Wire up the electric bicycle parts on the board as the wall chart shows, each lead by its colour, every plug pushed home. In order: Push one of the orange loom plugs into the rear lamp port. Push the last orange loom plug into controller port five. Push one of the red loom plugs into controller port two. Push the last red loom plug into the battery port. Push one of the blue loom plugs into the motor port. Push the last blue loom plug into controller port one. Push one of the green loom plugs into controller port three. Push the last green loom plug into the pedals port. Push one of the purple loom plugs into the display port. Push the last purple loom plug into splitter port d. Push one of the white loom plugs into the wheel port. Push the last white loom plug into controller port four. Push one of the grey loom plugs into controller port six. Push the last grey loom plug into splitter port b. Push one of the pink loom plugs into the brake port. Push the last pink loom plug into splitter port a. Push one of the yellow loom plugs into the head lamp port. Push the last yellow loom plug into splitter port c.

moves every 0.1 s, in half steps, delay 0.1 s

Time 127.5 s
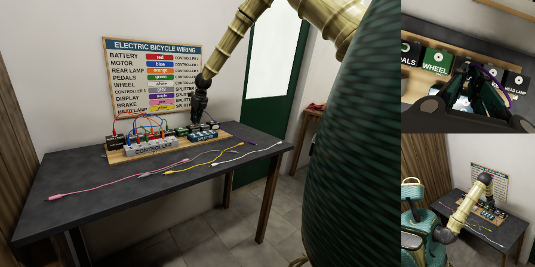C522 R496577497485596525585500552011e568428444

hold
hold
hold
R498498498502500500500
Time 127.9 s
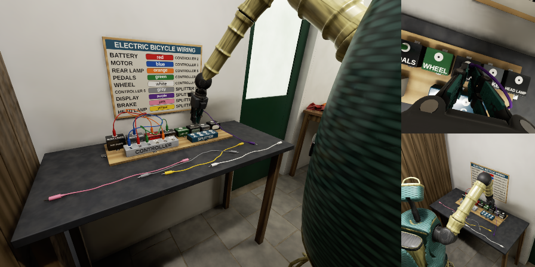C522 R496577497485596525585500552011e568428444

R497500495504500503500
R495502495505500505500
R495502495505500505500
R496504497503500505500
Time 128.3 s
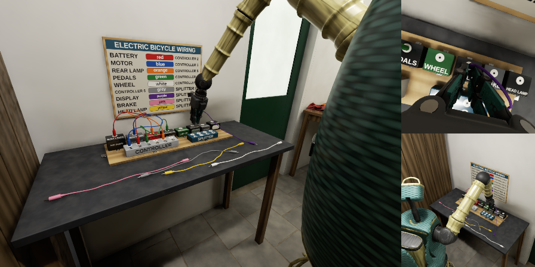C522 R495578497483595527585500552011e565427442

R498508498
R500512500
R500512500
R500512498
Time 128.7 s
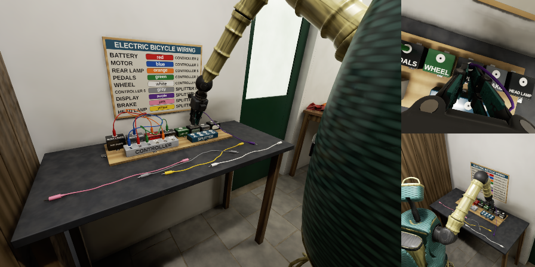C522 R495579497481594529585501552011e561427440

R500512498
R500516500
R498518500
R498518498
